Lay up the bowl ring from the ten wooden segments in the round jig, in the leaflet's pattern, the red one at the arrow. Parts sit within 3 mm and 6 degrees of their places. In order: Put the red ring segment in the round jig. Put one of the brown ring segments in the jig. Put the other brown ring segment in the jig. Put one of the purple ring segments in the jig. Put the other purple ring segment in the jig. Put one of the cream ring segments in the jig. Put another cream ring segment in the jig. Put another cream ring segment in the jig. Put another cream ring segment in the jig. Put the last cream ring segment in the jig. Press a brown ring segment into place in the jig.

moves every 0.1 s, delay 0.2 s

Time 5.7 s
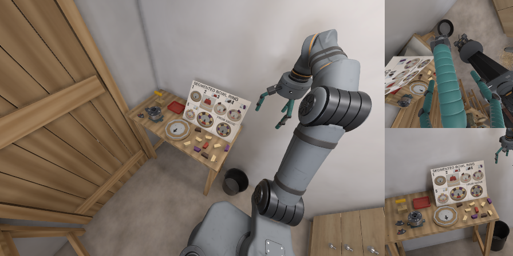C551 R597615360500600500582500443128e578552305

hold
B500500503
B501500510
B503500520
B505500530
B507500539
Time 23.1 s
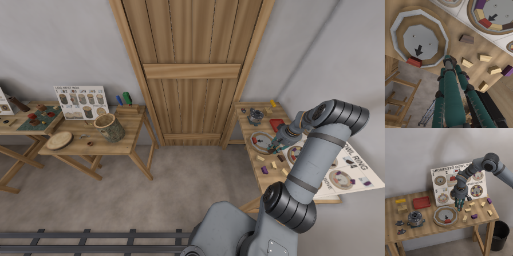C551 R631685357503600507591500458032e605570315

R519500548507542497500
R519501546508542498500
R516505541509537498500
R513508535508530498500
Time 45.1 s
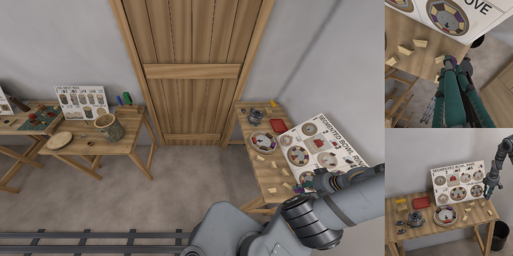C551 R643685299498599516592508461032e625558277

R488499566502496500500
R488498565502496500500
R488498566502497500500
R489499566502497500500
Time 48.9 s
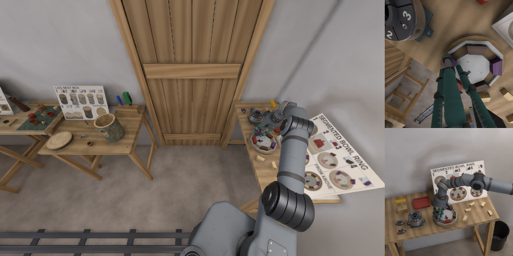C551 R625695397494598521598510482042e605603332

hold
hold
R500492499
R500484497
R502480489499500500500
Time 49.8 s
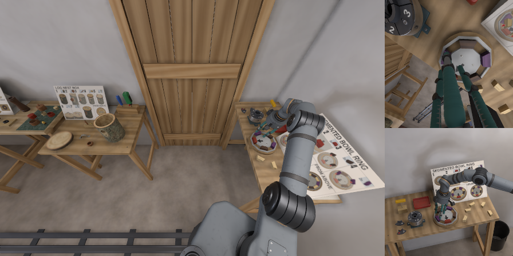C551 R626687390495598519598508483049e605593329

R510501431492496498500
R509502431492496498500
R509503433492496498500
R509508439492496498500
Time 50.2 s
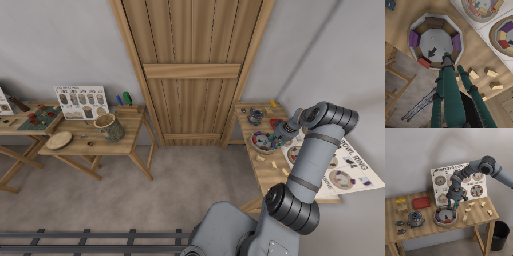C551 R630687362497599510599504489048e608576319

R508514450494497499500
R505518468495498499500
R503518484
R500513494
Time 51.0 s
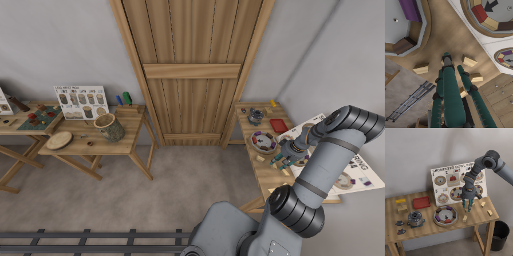C551 R634696336500600500600500494048e614572311

hold
hold
R500504501500499500500
R499509502500498500500
R499511501
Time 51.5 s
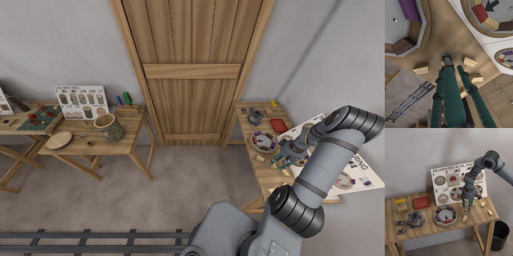C551 R634696336500600500600500494048e614572311

R500511501500500500478
R501507500
R501503500
hold
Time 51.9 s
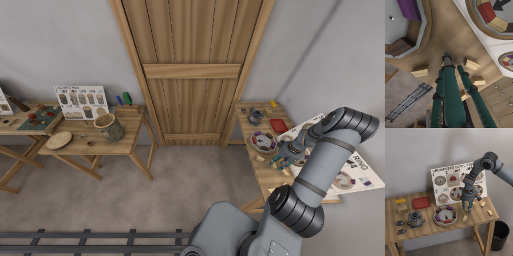C551 R634700336500600500600500495048e615576313

hold
hold
hold
R500501500500500500490
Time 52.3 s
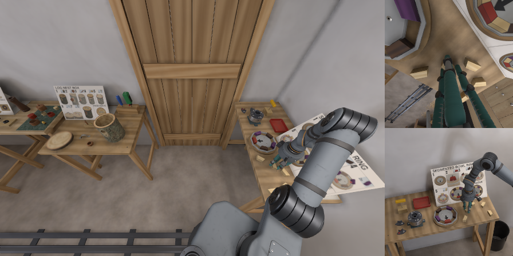C551 R634701336500600500600500495033e616576313

hold
hold
R500494500
R500485500
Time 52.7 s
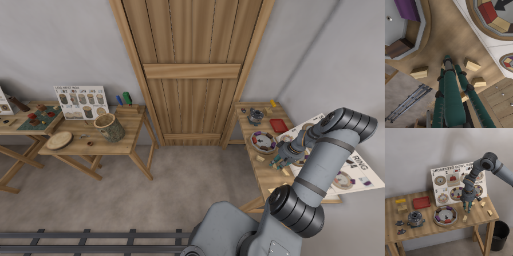C551 R634701336500600500600500495033e616576313

R500472502500503500500
R500464506500508500500
R501472514500518501500
R502486521500529501500
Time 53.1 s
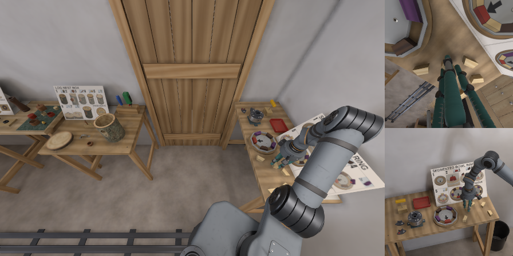C551 R634695336500600500600500494032e614572311

R503496527499537500500
R504500531500542500500
R504501532501543500500
R504501531501543499500
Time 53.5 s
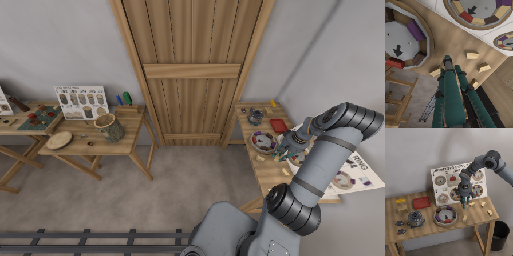C551 R635687344499600500590500456032e610571312

R503502527501537499500
R502503522501530500500
R502504515501519500500
R502504507500510500500
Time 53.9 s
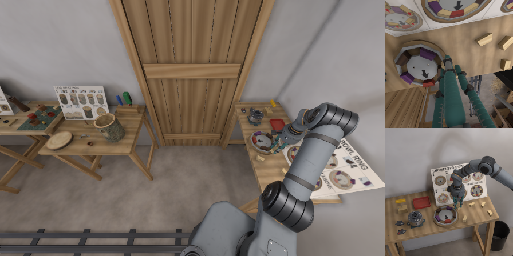C551 R636687357500600500548500412032e609578319

R501503503
R500502501501501499500
R500501500501500499500
hold
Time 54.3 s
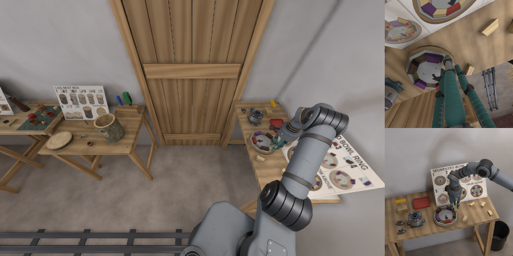C551 R637689361499600500531500405032e609582321

hold
hold
hold
R499504501
R499508502
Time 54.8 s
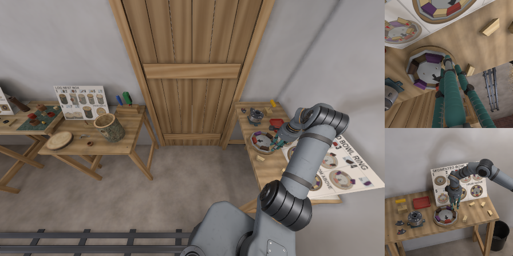C551 R637689361500600500531500405032e609582321

R498511505
R498510507
R498510505
R499509503
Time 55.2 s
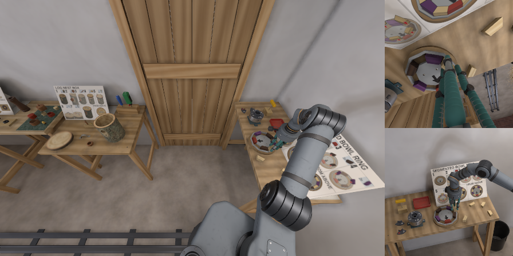C551 R637692362500600500531500405032e609584323

R500508501
R500505501
R500503500
hold
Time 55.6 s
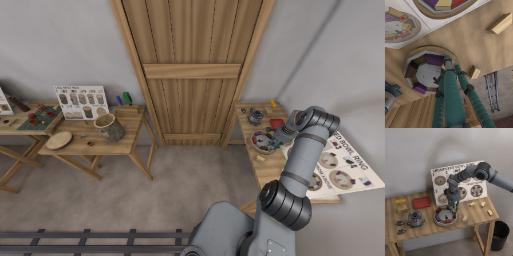C551 R636696364500600500531500405032e609588324

hold
R500501500499501500514
hold
R500500500500500500500
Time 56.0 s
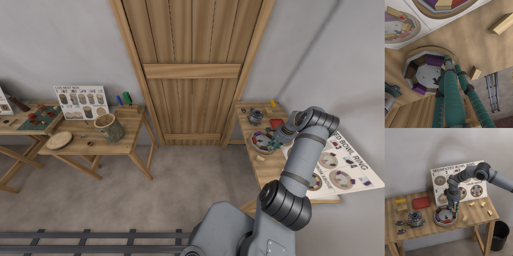C551 R636697364500600501531501405032e609588324

hold
hold
hold
hold
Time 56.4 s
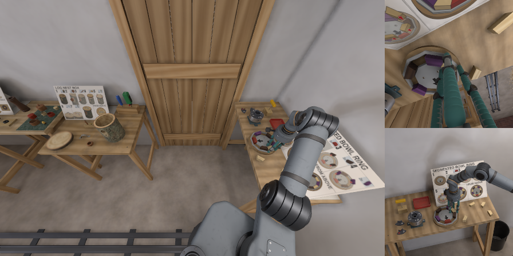C551 R636697364500600500530500405046e609588324

hold
R500492500
R501485498
R503479491501503500500
R505479480501507501500
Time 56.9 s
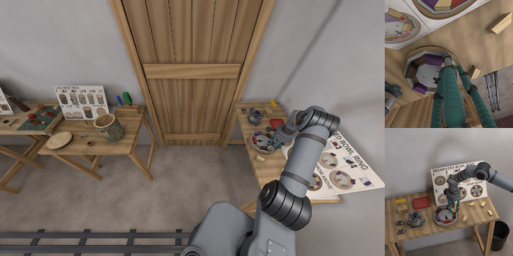C551 R636695364500600500530500405047e609587324

R509487465501513501500e504476479
R513496452502517502500e508478473
R515501444502520502500e513480469
R516502441502521502500
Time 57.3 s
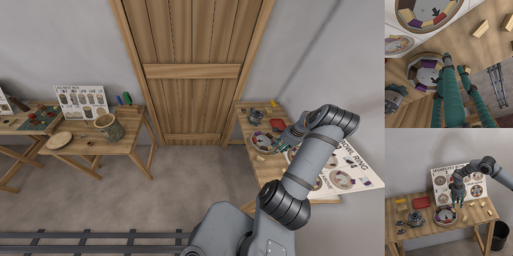C551 R639688353500600502517502401046e609578318

R515506447501519502500
R512510457501516502500
R506513474500510502500
R503512486499505501500
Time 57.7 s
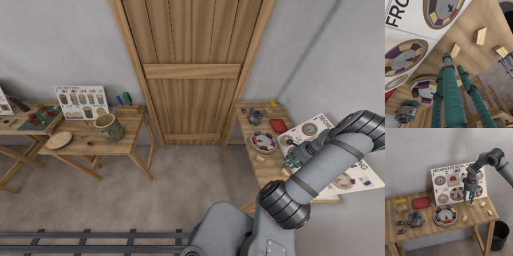C551 R645690330498600507488506401047e616570304

R501508495
R501504499
R500502500
R500502500
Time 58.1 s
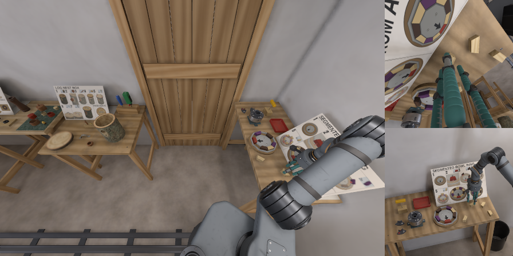C551 R647694324497600507481506402047e620572300

hold
hold
hold
R500504501
R499509501
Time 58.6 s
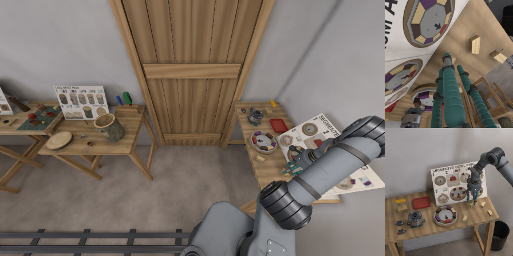C551 R647695324497600506481506402046e620572301

R499511501
R500511501501500500480
R500507501
R500503500
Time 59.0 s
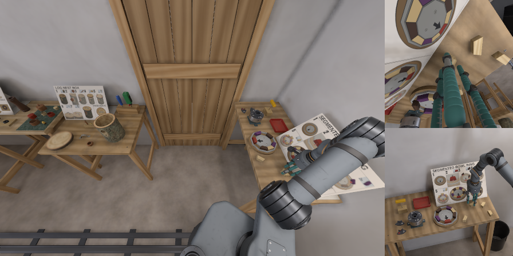C551 R646698324497600506481506402047e621575302

R500501500
hold
hold
R500493500
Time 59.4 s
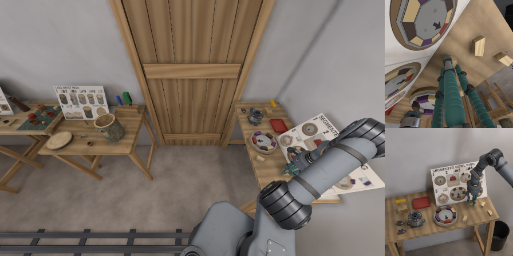C551 R647700325497600507481506402033e622576302

R500483501500500500490
R500470507500501499500
R500463515499503499500
R501472532499506499500
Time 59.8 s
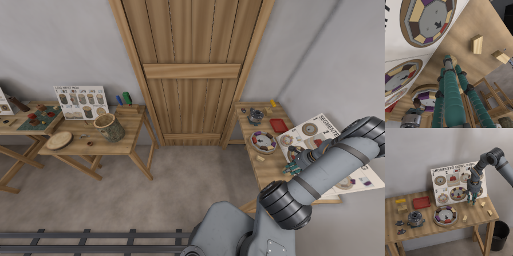C551 R646695325498600507481507402033e621573301

R503487548500508498500
R504498561500510497500
R505500567501511496500
R505500568501511496500
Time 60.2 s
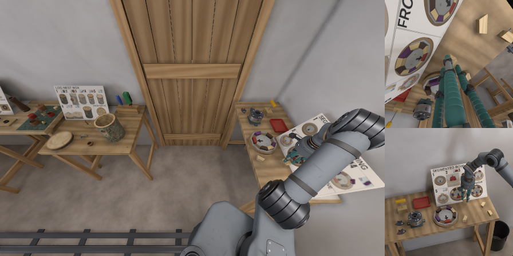C551 R648685340501600506471506404032e614570306

R504500567502511496500
R504502561503510496500
R504504551503509496500
R504505532
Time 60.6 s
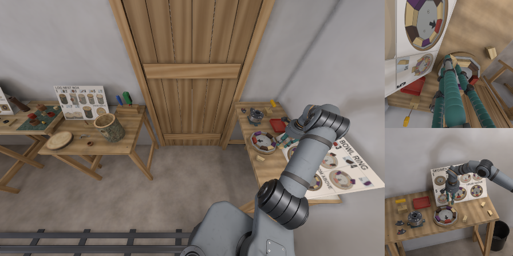C551 R649685369506600505456508410032e611585320

R502505517502502499500
R503503506
R501501502
R501501500
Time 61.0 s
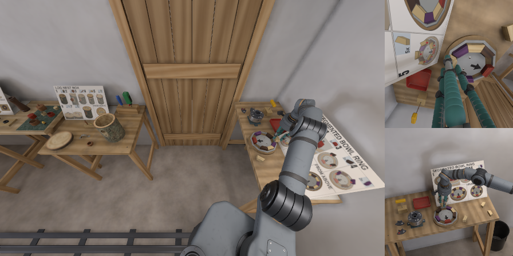C551 R650687380510599507451511414032e611600327

R500501500
R500501500
hold
hold
hold
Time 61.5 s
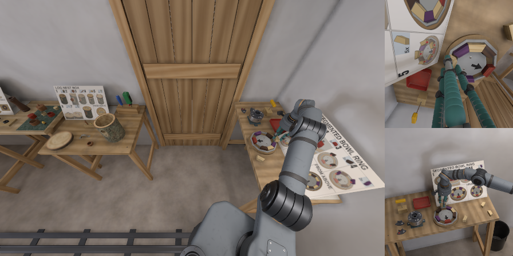C551 R650688381510599507451511414032e611601327

R500504500
R500508501
R497511501
R494511500500500501500
R494510500
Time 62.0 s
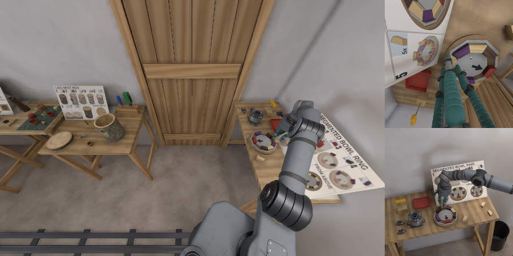C551 R650690381510599507451511414032e611602328

R497509500500500501500
R499507500
R500506500
hold
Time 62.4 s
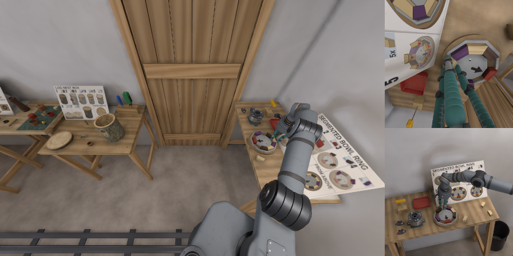C551 R648694381508599507450510414032e611604328

hold
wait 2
R501501500499500500516
hold
hold
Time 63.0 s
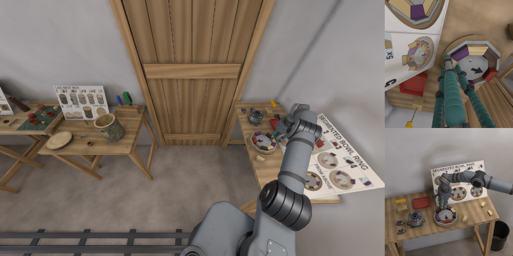C551 R648695381508599507450510414032e611604328

hold
hold
hold
hold
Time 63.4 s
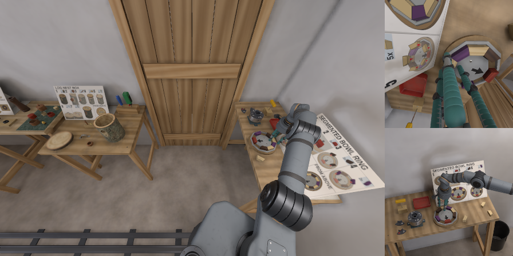C551 R648695381508599506450510414049e611606328

hold
R499493500
R499485498
R499482492500501500500
R498484482500502501500
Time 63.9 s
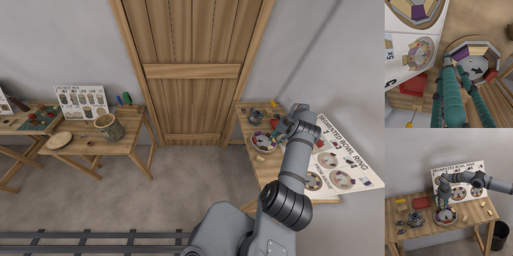C551 R648694381508599506450510414049e611605328

R496490468499502502500
R495496455499503502500
R493500446499504502500
R491501440498504502500
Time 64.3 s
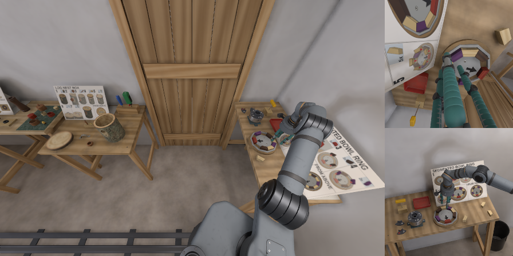C551 R648688375508599507449510415049e610591325

R491501437497504502500
R491501437497504503500
R492501436497504503500
R492501437497504503500
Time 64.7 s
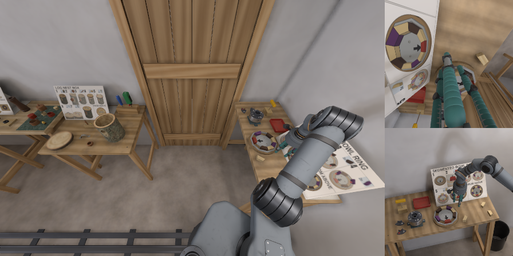C551 R644688349506600506444508418049e609575314

R491502437497504503500e510482471
R491504439497504503500
R493509446497503503500
R494513457497503502500
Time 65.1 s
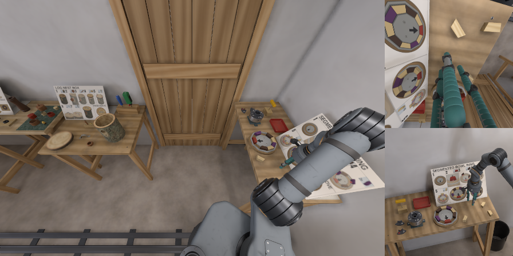C551 R641688323503600503439504421049e611566301

R496515472
R498515486
R499511495499500501500
R500506498
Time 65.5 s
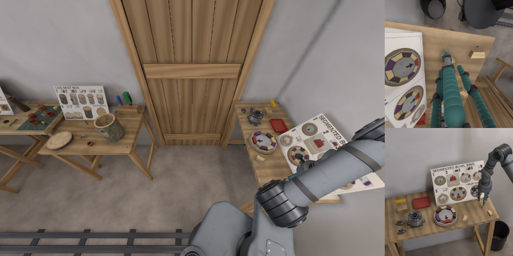C551 R638693304501600501435501424049e616565293

R500503500
hold
hold
hold
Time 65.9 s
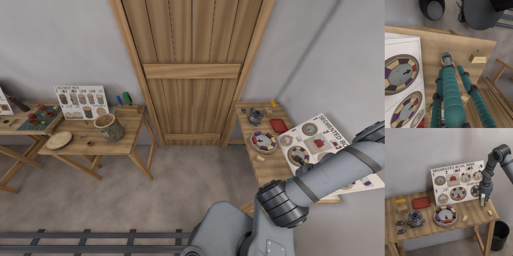C551 R638696303500600500435500424049e618567293

R500505499500502500500
R500509499500503500500
R500511500
R499511500500501500477
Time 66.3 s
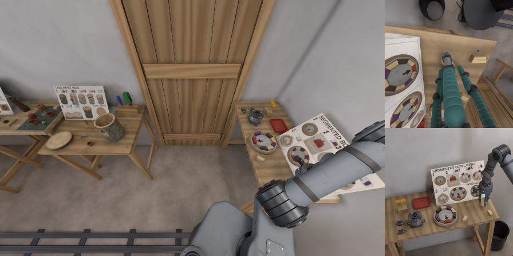C551 R638697303500600500435500424049e619568293

R500508500
hold
hold
R500500500
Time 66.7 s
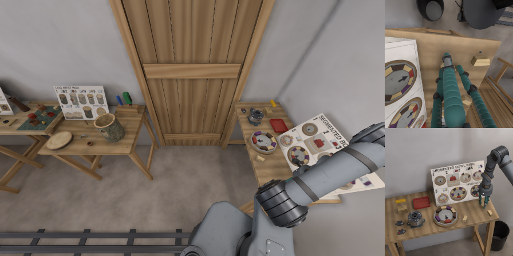C551 R638701302500600500433500426043e621571294

hold
hold
hold
R500500500500500500490
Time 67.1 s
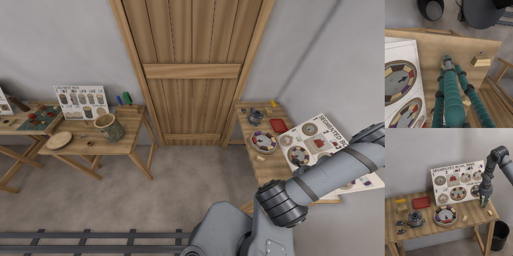C551 R638701303500600500433500426033e621571294

hold
hold
R500492500
R499482501
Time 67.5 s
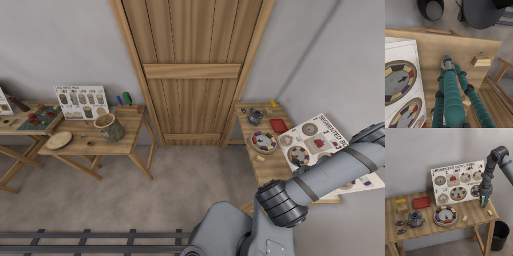C551 R638701303500600500433500426032e621571294

R497470506
R494465515500501500500
R488474530500503500500
R484488545499504501500
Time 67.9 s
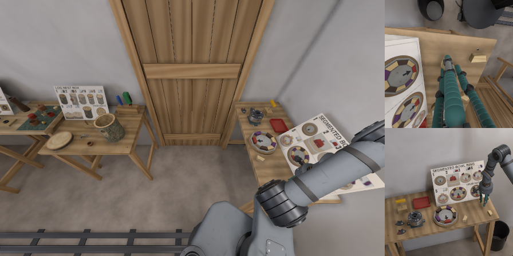C551 R638694304500600500433501426032e616566293

R480497557499505501500
R478500563500506500500
R476501565501506499500
R476500564502506500500
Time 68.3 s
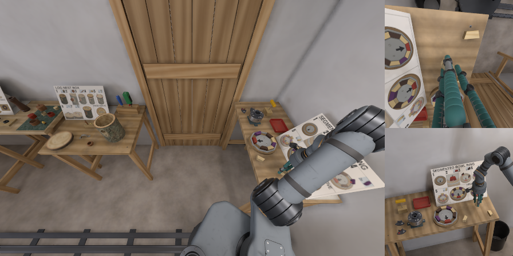C551 R631687321500600499429499430032e606563302

R477500564502506500500
R478501562501506500500
R480502555501505500500
R483503546502504500500
